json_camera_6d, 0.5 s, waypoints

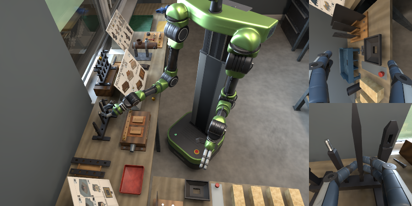R -358 61 1403, -91 14 40, 14 -78 60, 6, tips 0 -12 145, 12 10 145, -12 11 146. L 281 350 1146, -34 94 -3, 23 11 97, 126, tips 0 75 145, 12 -74 147, -12 -74 147. Base. Camera 1214, -6 -64 -77
{"right": {"position": [-0.358, 0.061, 1.403], "rotation": [-0.399, -0.604, -0.690, 0.143, -0.784, 0.604], "gripper": 0.006, "thumb": [0.000, -0.012, 0.145], "index": [0.012, 0.010, 0.145], "middle": [-0.012, 0.011, 0.146]}, "left": {"position": [0.281, 0.350, 1.146], "rotation": [-0.911, -0.325, 0.253, 0.229, 0.109, 0.967], "gripper": 0.126, "thumb": [0.000, 0.075, 0.145], "index": [0.012, -0.074, 0.147], "middle": [-0.012, -0.074, 0.147]}, "base": [0.000, 0.000, 0.000]}

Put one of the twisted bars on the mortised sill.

{"right": {"position": [-0.357, 0.070, 1.415], "rotation": [-0.398, -0.604, -0.690, 0.143, -0.784, 0.604], "gripper": 0.000, "thumb": [0.000, 0.017, 0.129], "index": [0.012, -0.016, 0.130], "middle": [-0.012, -0.016, 0.131]}, "left": {"position": [0.281, 0.350, 1.146], "rotation": [-0.911, -0.325, 0.253, 0.229, 0.109, 0.967], "gripper": 0.126, "thumb": [0.000, 0.075, 0.145], "index": [0.012, -0.074, 0.147], "middle": [-0.012, -0.074, 0.147]}, "base": [0.000, 0.000, 0.000]}
